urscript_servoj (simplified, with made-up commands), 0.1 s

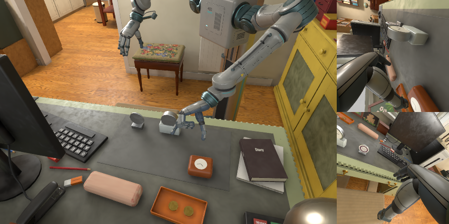R joints 156 -1 13 104 11 -19 -11, 580 -70 981, 0 0 -100, 93 37 0, 93, tips 15 -10 122, 21 103 119, 4 105 123, -13 105 119, -28 101 98. L joints 145 59 1 96 21 5 -139, 614 459 862, 46 49 -74, -72 69 0, 65, tips 15 10 122, 15 -104 118, 6 -36 86, -9 -31 78, -18 -33 70. Torso joints 747. Camera 912 853 1410, -37 -65 -66, -86 51 -3
right: servoj([2.7309, -0.0148, 0.2314, 1.8134, 0.1956, -0.3369, -0.1962])
right: rq_move(0)
right: set_thumb([0.015, -0.010, 0.122])
right: set_index([0.021, 0.103, 0.119])
right: set_middle([0.004, 0.105, 0.123])
right: set_ring([-0.013, 0.105, 0.119])
right: set_little([-0.028, 0.101, 0.098])
left: servoj([2.5381, 1.0257, 0.0126, 1.6796, 0.3596, 0.0849, -2.4285])
left: rq_move(76)
left: set_thumb([0.015, 0.010, 0.122])
left: set_index([0.015, -0.104, 0.118])
left: set_middle([0.006, -0.036, 0.086])
left: set_ring([-0.009, -0.031, 0.078])
left: set_little([-0.018, -0.033, 0.070])
set_torso([0.747])

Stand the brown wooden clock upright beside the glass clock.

right: servoj([2.7303, -0.0148, 0.2312, 1.8121, 0.1959, -0.3383, -0.1959])
left: servoj([2.3921, 0.8965, -0.0465, 1.4115, 0.5403, -0.2909, -2.2061])
left: set_index([0.015, -0.104, 0.119])
left: set_middle([0.007, -0.036, 0.086])
left: set_little([-0.018, -0.033, 0.071])
